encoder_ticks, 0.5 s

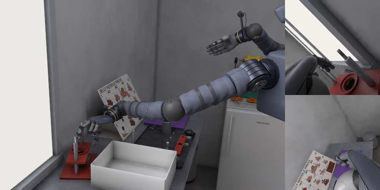R joints 95 12 -64 122 47 -99 162, 458 109 503, 38 84 -38, 81 -50 -30, 96, tips 15 -12 123, 21 106 124, 4 106 125, -13 107 122, -28 104 102. L joints 34 59 -36 55 -3 -89 97, 423 782 127, -23 52 -82, 16 -81 -56, 74, tips 15 -3 125, 24 -92 126, 7 -92 125, -10 -40 66, -21 -40 59. Torso joints 849. Base. Camera -732 1150 711, 84 -46 -30, -47 -88 4
3123,2186,1322,3436,2582,922,3896,96,15,-12,123,21,106,124,4,106,125,-13,107,122,-28,104,102,2429,2718,1635,2678,2009,1036,3151,74,15,-3,125,24,-92,126,7,-92,125,-10,-40,66,-21,-40,59,849,0,0,2048

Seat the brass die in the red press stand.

3124,2186,1322,3437,2582,921,3897,96,15,-12,123,21,106,124,4,106,125,-13,107,122,-28,104,102,2281,2915,1697,3035,2202,978,3207,74,15,-3,125,23,-92,126,7,-91,125,-9,-40,66,-21,-40,59,849,0,0,2048
